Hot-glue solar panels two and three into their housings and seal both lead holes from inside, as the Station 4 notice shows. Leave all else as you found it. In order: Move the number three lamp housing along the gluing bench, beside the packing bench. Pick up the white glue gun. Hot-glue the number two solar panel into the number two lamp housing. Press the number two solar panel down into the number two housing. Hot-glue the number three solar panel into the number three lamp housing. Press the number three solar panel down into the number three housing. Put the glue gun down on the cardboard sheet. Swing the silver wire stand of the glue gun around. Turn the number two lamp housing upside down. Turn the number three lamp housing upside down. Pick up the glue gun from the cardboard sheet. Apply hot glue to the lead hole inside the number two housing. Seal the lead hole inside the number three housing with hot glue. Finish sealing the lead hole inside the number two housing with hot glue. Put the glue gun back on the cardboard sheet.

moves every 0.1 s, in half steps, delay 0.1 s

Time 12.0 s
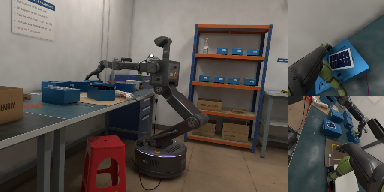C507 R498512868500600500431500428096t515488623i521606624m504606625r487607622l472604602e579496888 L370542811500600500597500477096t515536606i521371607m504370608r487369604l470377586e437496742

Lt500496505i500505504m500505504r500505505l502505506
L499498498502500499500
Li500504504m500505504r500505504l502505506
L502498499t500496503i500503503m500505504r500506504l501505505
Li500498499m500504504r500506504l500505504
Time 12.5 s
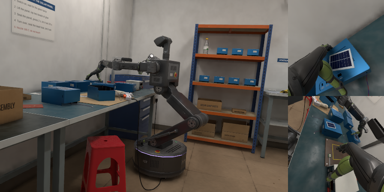C507 R498512868500600500431500428096t515488623i521606624m504606625r487607622l472604602e579496888 L369542811500600500597500477096t515533610i521374610m504375612r487374609l472383593e437496742

Lt500496503m500505504l500505504
Lt500496502m500499499r500498499l500505504
Lt500499501i500503502m500501500r501500500l500497497
Lt500495503i500506504m500502500r500501501
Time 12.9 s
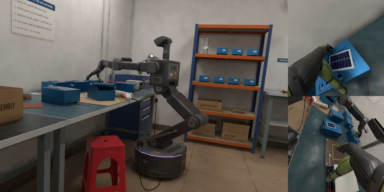C507 R498512868500600500431500428096t515488623i521606624m504606625r487607622l472604602e579496888 L370542811500600500597500477096t515530613i521373609m504377615r487377611l472389598e437496742

Lt500491505i500508505m500505502r500502501
Lr500502501
Lt500491505i500506504m500506503r500503501l500501501
Lr500502501
Lt500491504l500502502
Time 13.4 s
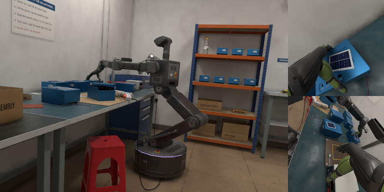C507 R498512868500600500431500428096t515488623i521606624m504606625r487607622l472604602e579496888 L370542811500600500597500477096t515527614i521377613m504379615r487378612l472385594e437496742

Lt500490504i500506503m500506502
hold
hold
hold
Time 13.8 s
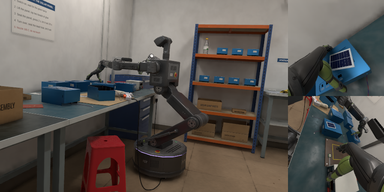C507 R498512868500600500431500428096t515488623i521606624m504606625r487607622l472604602e579496888 L370541811500600500597500477096t515526615i521378613m504379616r487379612l472387596e437496742

L501498497
hold
Lm501507503r500502501l500501501
L501496497
